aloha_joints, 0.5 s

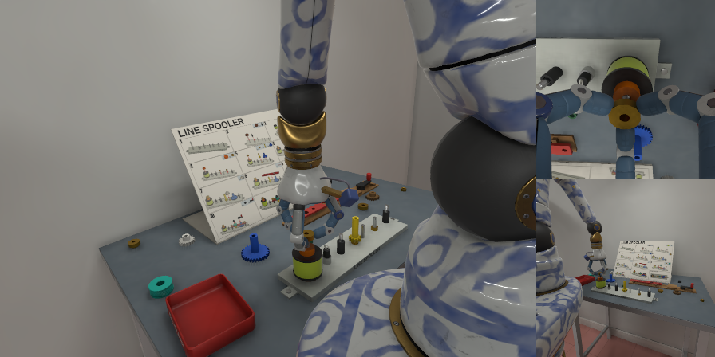R joints -18 16 -53 144 27 26 -95, 293 -155 889, 2 -5 -100, 81 59 -1, 23, tips 0 -21 132, 17 10 132, -17 9 132. Torso joints 530. Base. Camera 131 288 1185, 43 -83 -35, -90 -43 -8
[-0.309, 0.288, -0.930, 2.511, 0.466, 0.458, -1.650, 0.16, 0.000, -0.021, 0.132, 0.017, 0.010, 0.132, -0.017, 0.009, 0.132, 0.530, 0.000, 0.000, 0.000]

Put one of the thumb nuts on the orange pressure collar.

[-0.270, 0.305, -0.890, 2.516, 0.504, 0.438, -1.684, 0.06, 0.000, -0.019, 0.131, 0.012, 0.008, 0.130, -0.012, 0.007, 0.130, 0.530, 0.000, 0.000, 0.000]
